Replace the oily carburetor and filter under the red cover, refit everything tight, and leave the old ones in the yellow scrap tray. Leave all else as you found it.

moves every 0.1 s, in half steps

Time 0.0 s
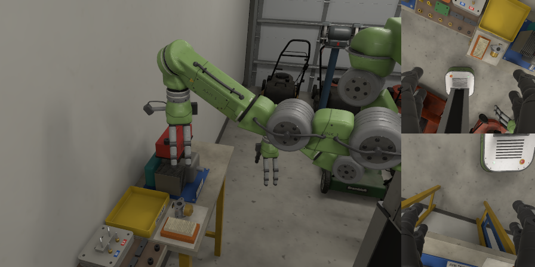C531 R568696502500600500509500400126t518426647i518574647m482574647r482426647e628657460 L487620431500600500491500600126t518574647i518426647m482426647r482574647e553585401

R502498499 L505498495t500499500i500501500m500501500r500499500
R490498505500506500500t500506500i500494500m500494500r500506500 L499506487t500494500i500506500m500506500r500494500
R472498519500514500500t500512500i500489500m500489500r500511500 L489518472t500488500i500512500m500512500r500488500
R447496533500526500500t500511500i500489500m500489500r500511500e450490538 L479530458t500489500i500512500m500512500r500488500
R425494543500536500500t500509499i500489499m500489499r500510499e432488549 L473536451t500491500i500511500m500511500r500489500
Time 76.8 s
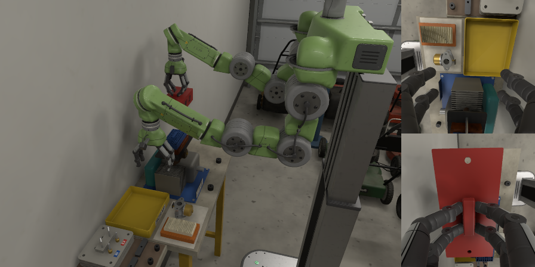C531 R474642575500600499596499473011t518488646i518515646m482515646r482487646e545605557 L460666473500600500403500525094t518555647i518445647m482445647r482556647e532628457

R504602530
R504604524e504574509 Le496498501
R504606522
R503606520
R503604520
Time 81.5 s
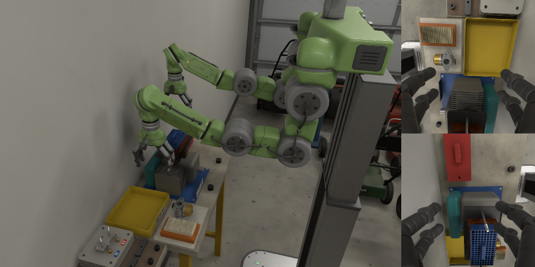C531 R474653554500600500596500473080t518452647i518548647m482548647r482452647e547617548 L460666473501600500403501525094t518555647i518445647m482445647r482556647e532627457

R503472401e501462459 Le496502501
R504496393
R502506392500500500500e498492456 Le496502501
R504524406e495514461
R503532426e498520470
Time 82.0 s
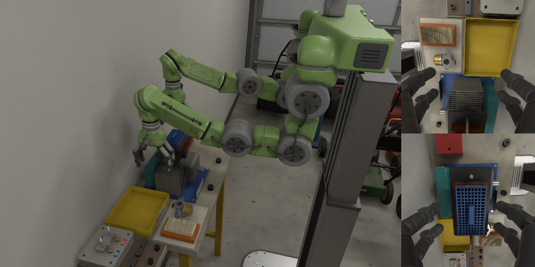C531 R474654528500600500596500473080t518452647i518548647m482548647r482452647e548613537 L460666473500600500403500525094t518555647i518445647m482445647r482556647e532628457

R504540457e497530482 Le496500501
R504538480
R503524497
hold
hold
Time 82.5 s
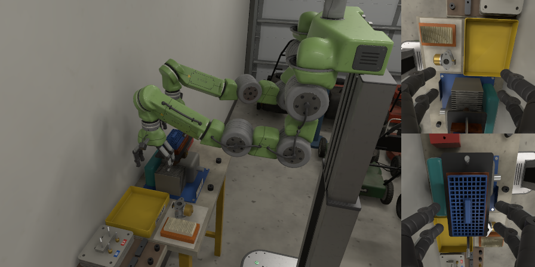C531 R474661524500600500596500473080t518452647i518548647m482548647r482452647e548619535 L460666473500600500403500525094t518555647i518445647m482445647r482556647e532628457

hold
hold
hold
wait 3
R503508503500502500500
R503520503500504500500
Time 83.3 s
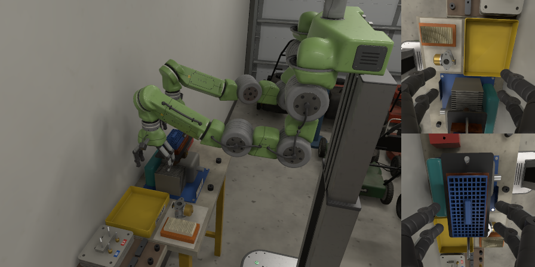C531 R474662524500600500596500472080t518452647i518548647m482548647r482452647e548619535 L460666473500600500403500525094t518555647i518445647m482445647r482556647e532628457

R503526503500504500500
R504526501
R502524501
R502522501t500504500i500497500m500497500r500503500
R504514501t500506500i500495500m500495500r500505500
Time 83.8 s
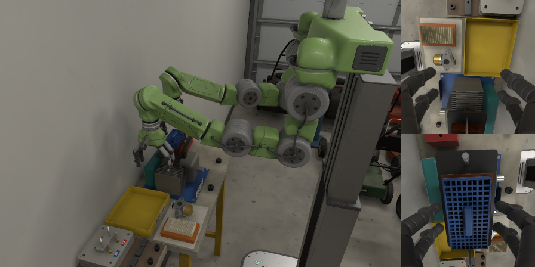C531 R474669524500600500596500471077t518454647i518547647m482547646r482453647e549624535 L460666473500600500403500525094t518555647i518445647m482445647r482556647e532628457

Ri500495500m500495500
Rt500504500i500495500m500495500r500505500
Rt500504500i500495500m500495500r500505500
R502498501t500504500i500495500m500495500r500505500
Rt500505500i500495500m500495500r500505500
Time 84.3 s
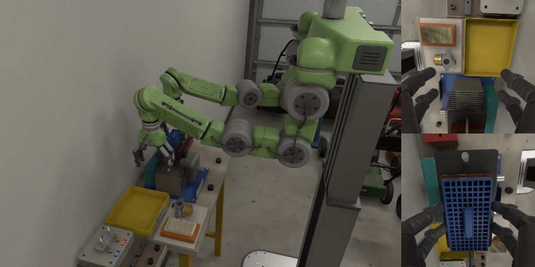C531 R474669524500600500596500471063t518461647i518540647m482540647r482461647e549625535 L460666473500600500403500525094t518555647i518445647m482445647r482556647e532628457

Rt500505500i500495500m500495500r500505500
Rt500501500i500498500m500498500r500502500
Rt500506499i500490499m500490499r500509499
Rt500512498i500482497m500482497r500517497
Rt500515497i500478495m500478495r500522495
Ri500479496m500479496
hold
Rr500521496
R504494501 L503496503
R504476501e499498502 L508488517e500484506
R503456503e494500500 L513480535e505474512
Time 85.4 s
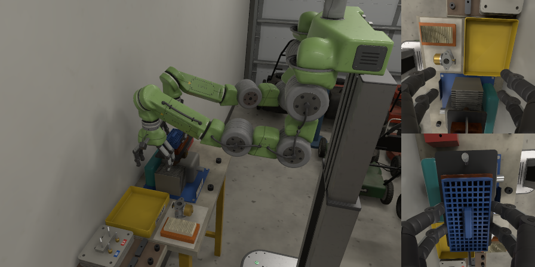C531 R474667524500600500596500471058t518463646i518537646m482537646r482463646e549624535 L461665474501600500403501525094t518555647i518445647m482445647r482556647e532627457

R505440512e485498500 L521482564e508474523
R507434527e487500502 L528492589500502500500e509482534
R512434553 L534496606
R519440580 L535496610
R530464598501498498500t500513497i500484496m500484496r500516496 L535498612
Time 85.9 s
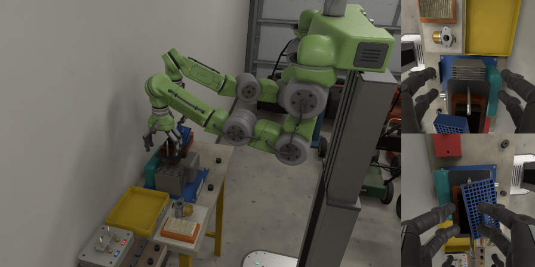C531 R476653532500600500596500471030t518475644i518521644m482521644r482479644e548617539 L466663493501600500404501526094t518555647i518445647m482445647r482556647e534623466

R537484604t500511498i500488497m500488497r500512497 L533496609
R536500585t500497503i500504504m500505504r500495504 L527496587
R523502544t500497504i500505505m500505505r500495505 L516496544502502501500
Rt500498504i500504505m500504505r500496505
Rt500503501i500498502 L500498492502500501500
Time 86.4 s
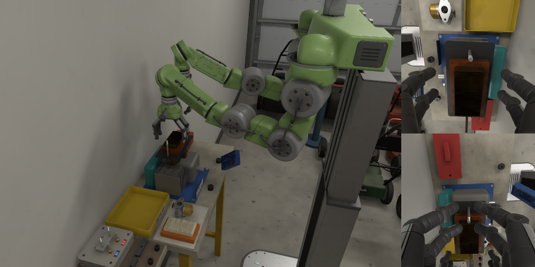C531 R482650551500600499596500472021t518480647i518517646m482517646r482484646e554616546 L472662514500600499404500527094t518555647i518445647m482445647r482556647e534623474

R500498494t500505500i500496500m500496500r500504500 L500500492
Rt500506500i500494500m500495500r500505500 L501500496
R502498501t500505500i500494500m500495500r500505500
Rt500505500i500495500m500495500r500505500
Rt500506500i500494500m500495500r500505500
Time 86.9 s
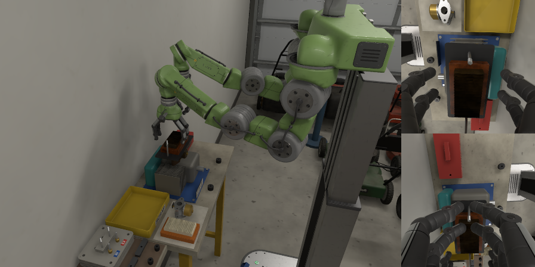C531 R482650551500600500596500472007t518487647i518510647m482511647r482489647e554615546 L471662513500600500404500527094t518555647i518445647m482445647r482556647e534623474

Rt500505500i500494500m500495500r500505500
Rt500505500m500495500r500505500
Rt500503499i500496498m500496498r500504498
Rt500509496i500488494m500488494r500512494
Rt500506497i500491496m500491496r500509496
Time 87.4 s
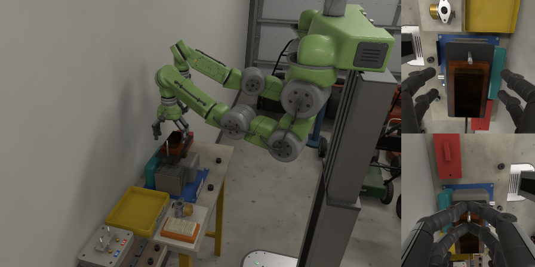C531 R482650551500600500596500472000t518493647i518505647m482506646r482494646e554615546 L471662513500600500404500527094t518555647i518445647m482445647r482556647e534623474

Rt500504498i500494497m500494498r500506498
Ri500494498
R509502511t500497500i500501500m500501500r500499500
R518506530t500476503i500524503m500523503r500476503
R529510558t500456501i500547501m500545501r500454501
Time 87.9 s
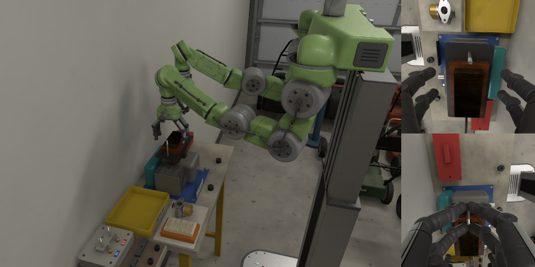C531 R483651554500600500596500472007t518486648i518509648m482511648r482489648e555616547 L471662513500600500404500527094t518555647i518445647m482445647r482556647e534623474

R541512581t500460500i500549499m500548499r500452499
R550516593500498500500t500471497
R555518597t500488498m500515497r500485497
R558518596
R561518592
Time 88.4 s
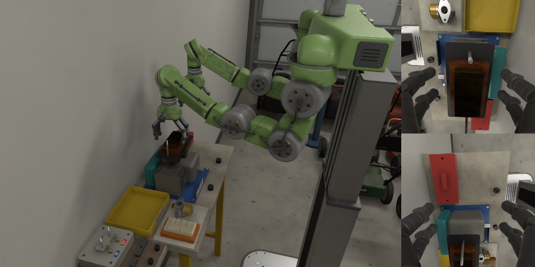C531 R494655575500600500596500473098t518443647i518557647m482557647r482443647e564619555 L472662514500600500404500527094t518555647i518445647m482445647r482556647e534623474

R564518589t500499500m500501500e530520527 Le498498501
R566518588e528522527 Le498496501
R569518584
R574518584500498500500
R577518580
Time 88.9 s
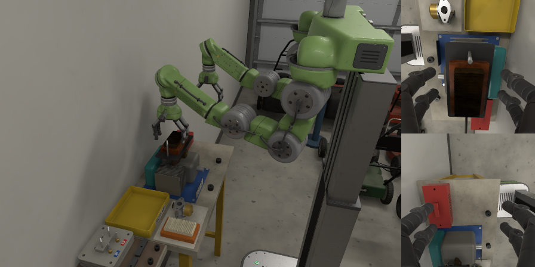C531 R512660600499600499596500473100t518442647i518558647m482558647r482442646e573624561 L471662514500600500404500527094t518555647i518445647m482445647r482556647e534623474

R579518579
R579518573502500499500
R581518567
R570514553
R551508540
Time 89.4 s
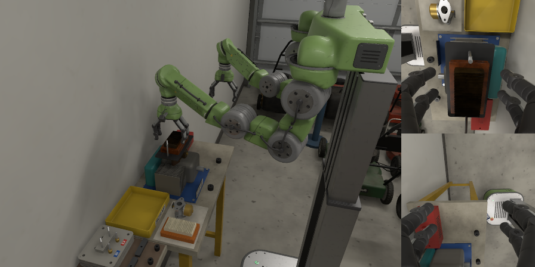C531 R532665619499600499596501474100t518442647i518558647m482558647r482442646e581626565 L472662514500600500404500527094t518555647i518445647m482445647r482556647e534623474

R529504523
R512502508
hold
hold
hold
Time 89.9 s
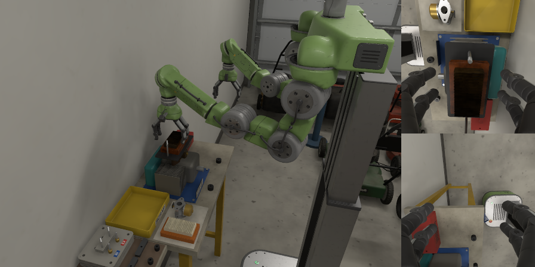C531 R535666623500600500596500474100t518442647i518558647m482558647r482442646e582627566 L471662514500600500404500527094t518555647i518445647m482445647r482556647e534623474

hold
R503496497500498500500
R502496494
R502498492500500500500
hold
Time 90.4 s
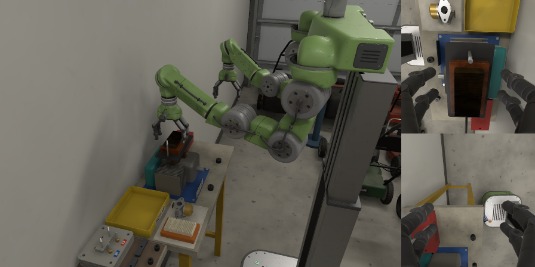C531 R535666622500600500597500474100t518442647i518558647m482558647r482442646e582627565 L472662514500600500404500527094t518555647i518445647m482445647r482556647e534623474

R501498496
hold
R502498499 L504498499
R521498506500502500500 L515486504
R544500515500506500500 L531474509
R572500525500508500500 L555476505
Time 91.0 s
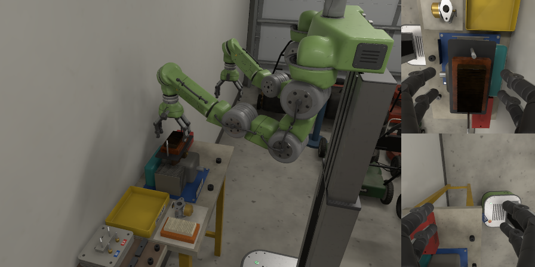C531 R538666623500600500596500473100t518442647i518558647m482558647r482442646e584627565 L473661515500600500404500527094t518555647i518445647m482445647r482556647e535621474

R594502533500510500500 L576490495
R605500539500512500500 L589504488
R607502539500512500500 L592516483
R607502541502512499500e525516515 L593536475e536514483
R607504541502512499500 L588556467
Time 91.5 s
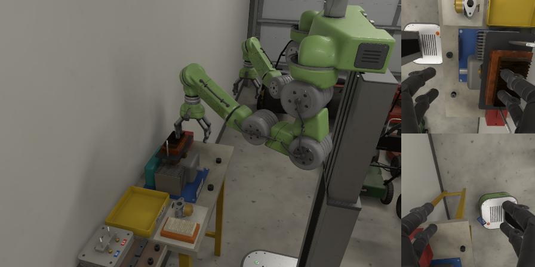C531 R565667634499600500593500463100t518442647i518558647m482558647r482442646e592630567 L496662513500600500404500527095t518555647i518445647m482445647r482556647e552625467

R604502542501512498500 L580572461
R605502540501512498500 L574580453
R603500540501512498500 L568580451
R600502537501512498500 L569580449
R581500529502510499500 L564574452499494498500
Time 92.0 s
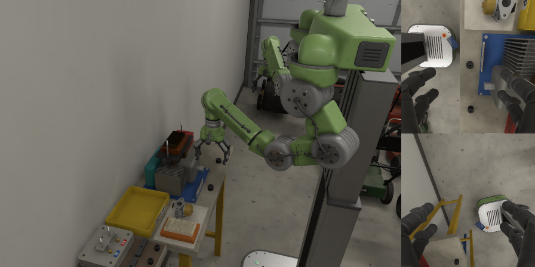C531 R591668646500600499588500453100t518442647i518558647m482558647r482442646e598630573 L514682502500600500404500527095t518555647i518445647m482445647r482556647e570641452

R557500520502506499500 L558568456498486499500
R528498510502504499500 L551562460500474500500
L546556463500466500500
R501498498 L542552464501462498500
L541552466501460498500
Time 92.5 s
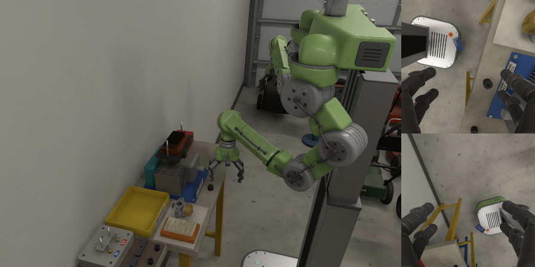C531 R599668649500600500587500450100t518442647i518558647m482558647r482442646e601630576 L528697492500600500400500503095t518555647i518445647m482445647r482556647e583651440

R501498498500500500500 L543554465500460500500
L543554467500462500500t500498500i500502500m500501500r500499500
L540562468500466500500t500496500i500504500m500502500r500498500
L540572470500472500500t500491500i500512500m500511500r500489500
L534588474500482500500t500499500i500501500m500501500r500498500
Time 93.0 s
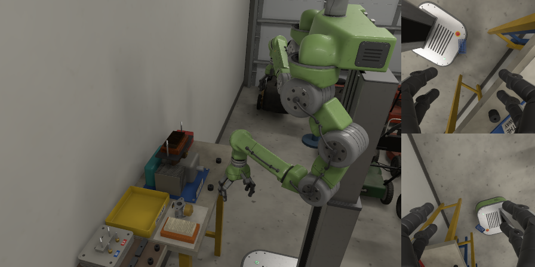C531 R599668649500600500587500450100t518442647i518558647m482558647r482442646e601630576 L538713484500600500404500472086t518551647i518449647m482448647r482553647e593656430

L529600479t500502500
L526608482
L527608485
L527606485
L525600484
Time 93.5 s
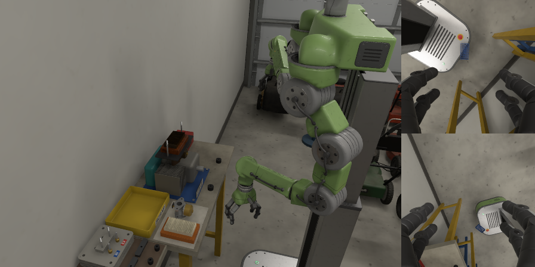C531 R599668649500600500587500450100t518442647i518558647m482558647r482442646e601630576 L546740480500600499405500469089t518553647i518448647m482447647r482553647e596660425

L518580487
L513556491
L507528496
L503510497
hold
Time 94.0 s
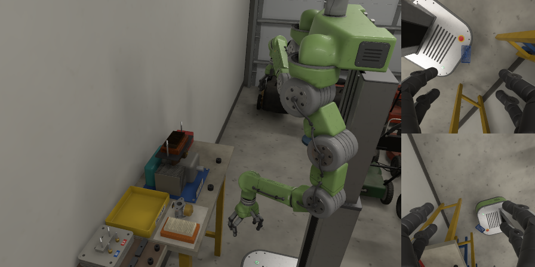C531 R599668649500600500587500450100t518442647i518558647m482558647r482442646e601630576 L549753479500600500405500469089t518553647i518448647m482447647r482553647e595661424

hold
hold
hold
R499498498
L499500498
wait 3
R501500498
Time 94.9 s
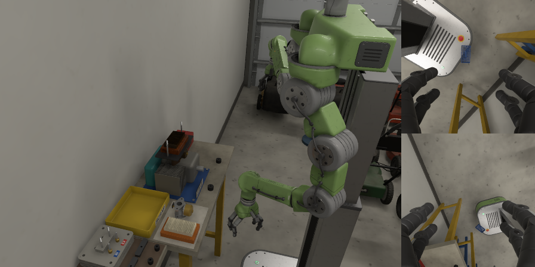C531 R599668649500600500587500450100t518442647i518558647m482558647r482442646e601630576 L548753478500600500405500469089t518553647i518448647m482447647r482553647e595661425

R501504498 L499506498
R499510498e499514502 L499512498e500514500
R499518498e499522502 L501520498e500524500
R501526498e500528500 L500524500e501530498
R501530498e500532500 L500530500e500532500
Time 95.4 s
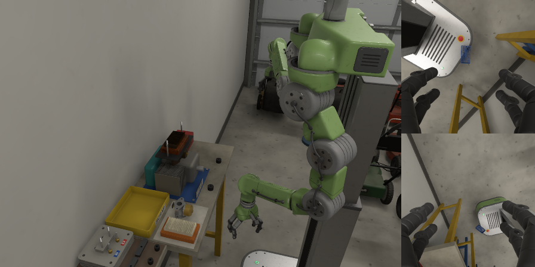C531 R599672649500600500587500450100t518442647i518558647m482558647r482442646e600634576 L548757478500600500405500469089t518553647i518448647m482447647r482553647e595665425

R501538498e500538500 L501538498e500538500
R501542498e500544500 L501546498e500542500
R501548498e500548500 L501550498e499546502
R501554498e500554500 L500554500e497548503
R499552498e500552500 L500552500e499548502
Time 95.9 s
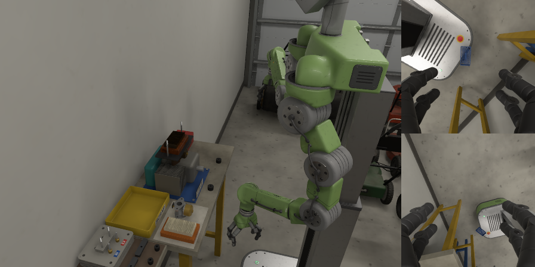C531 R599684649500600500587500450100t518442647i518558647m482558647r482442646e601646576 L548769478500600500405500469089t518553647i518448647m482447647r482553647e595676425

R499546498e500548500 L501548498e500548500
R501544498e500546500 L501546498e500548500
R501548496e500548500 L501548498e500548500
R501546496e500548500 L499548498e500548500
R501544498e500546500 L499546498e500548500
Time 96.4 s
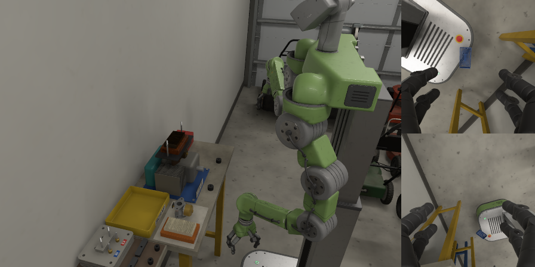C531 R599696649500600500587500450100t518442647i518558647m482558647r482442646e601659576 L548781478500600500405500469089t518553647i518448647m482447647r482553647e595689425

R501544498e500546500 L500546500e500548500
R501544498e500546500 L500546500e500548500
R501546498e500548500 L501546498e500548500
R501546498e499548502 L501548498e500548500
R499548498e500548500 L501548498e500548500
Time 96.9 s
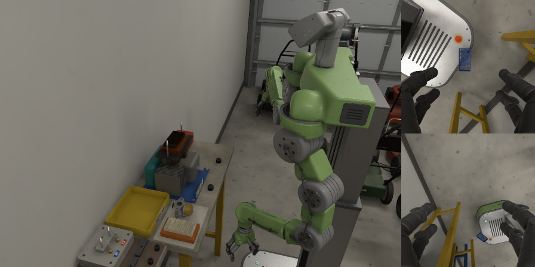C531 R599709649500600500587500450100t518442647i518558647m482558647r482442646e601671576 L548794478500600500405500469089t518553647i518448647m482447647r482553647e595701425

R499548498e500548500 L500550500e499548502
R501544498e500546500 L501546498e500546500
R501544498e500546500 L501546498e500546500
R501542498e499546502 L501544498e500546500
R501546498e500548500 L500546500e500546500
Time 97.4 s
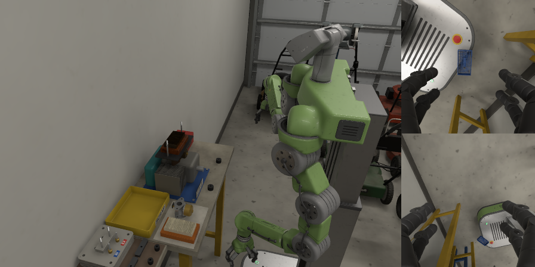C531 R599720649500600500587500450100t518442647i518558647m482558647r482442646e600683576 L548806478500600500405500469089t518553647i518448647m482447647r482553647e595713425

R500542500e499544502 L500544500e500546500
R501544498e500546500 L501546498e500546500
R501544498e500546500 L501546498e500546500
R501544498e500544500 L501544498e500546500
R501544498e500544500 L500544500e500546500
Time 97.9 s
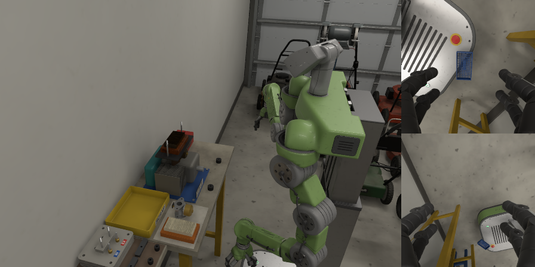C531 R599734649500600500587500450100t518442647i518558647m482558647r482442646e601695576 L548819478500600500405500469089t518553647i518448647m482447647r482553647e595725425

R499544498e500546500 L500544500e500546500
R499544498e500546500 L500546500e500546500
R501544498e500546500 L499546498e500546500
R501544498e500546500 L499546498e500546500
R501544498e500546500 L501546498e500546500
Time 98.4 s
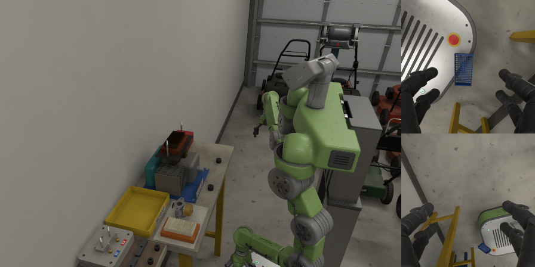C531 R599744649500600500587500450100t518442647i518558647m482558647r482442646e601707576 L548829478500600500405500469089t518553647i518448647m482447647r482553647e595737425

R501544498e500546500 L500546500e500546500
R501546498e500546500 L500546500e500546500
R500546500e500546500 L500546500e500546500
R500542500e499544502 L501544498e500546500
R501542498e500546500 L501544498e500544500
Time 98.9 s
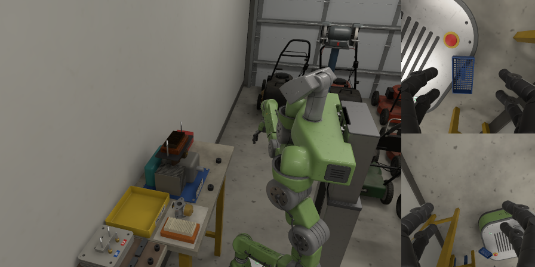C531 R599757649500600500587500450100t518442647i518558647m482558647r482442646e601719576 L548842478500600500405500469089t518553647i518448647m482447647r482553647e595749425

R501542498e500544500 L501544498e500544500
R501540498e500542500 L500540500e501544498
R501532498e499536502 L500532500e503542497
R499524498e500528500 L501526498e503534497
R501516498e500520500 L501520498e500522500
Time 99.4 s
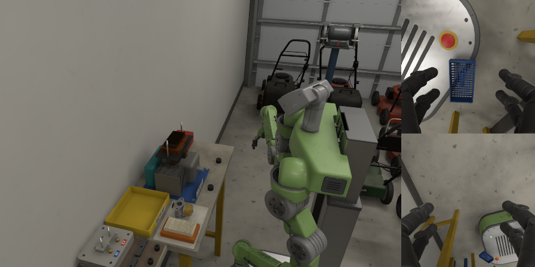C531 R599767649500600500587500450100t518442647i518558647m482558647r482442646e601729576 L548852478500600500405500469089t518553647i518448647m482447647r482553647e595760425

R501510498 L500512500e499512502
L500506500
hold
hold
hold
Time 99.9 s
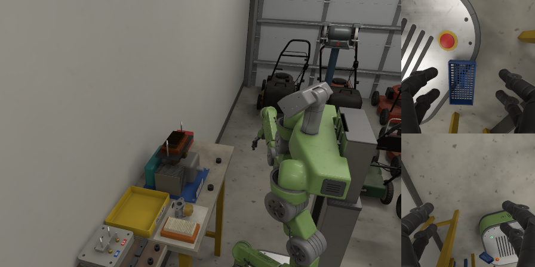C531 R599768649500600500587500450100t518442647i518558647m482558647r482442646e601730576 L548853478500600500405500469089t518553647i518448647m482447647r482553647e595761425

L501514511t500499500i500501500m500499500
L501526525500502500500t500494500i500508500m500506500r500493500
L500536535t500497500i500502500m500501500r500499500
L499540539500502500500t500497500i500505500m500504500r500496500
L502540538501502498500t500491500i500514500m500513500r500487500
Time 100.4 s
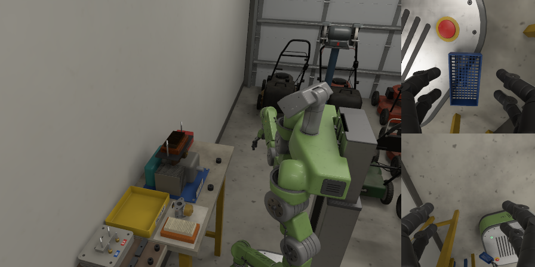C531 R599768649500600500587500450100t518442647i518558647m482558647r482442646e601730576 L548861486500600499405500470080t518548647i518453647m482451647r482549647e589764428

L500536535t500501500i500502500m500502500r500498500
R501500498 L500532523502502501500i500495500m500497500r500503500
L501528511
L501528502
L499528502
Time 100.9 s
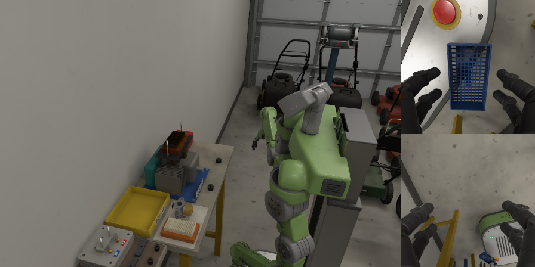C531 R599768649500600500587500450100t518442647i518558647m482558647r482442646e601730576 L548869490500600500404500471083t518549647i518451647m482451647r482549647e584767434

L500526500
L501524498
L501514498
hold
L501500498
hold
Lt500496500i500503500m500501500r500499500
L500500500t500494500i500505500m500503500r500496500
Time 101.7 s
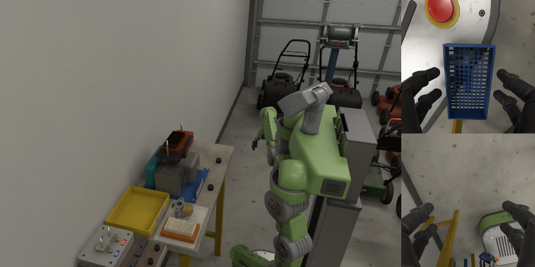C531 R599768649500600500587500450100t518442647i518558647m482558647r482442646e601730576 L548873490500600500404500471082t518549647i518451647m482450647r482549647e582768436

Li500505500
Li500505500m500503500r500496500
Li500505500m500504500r500496500
Li500505500r500496500
Lt500496500i500505500m500504500r500496500
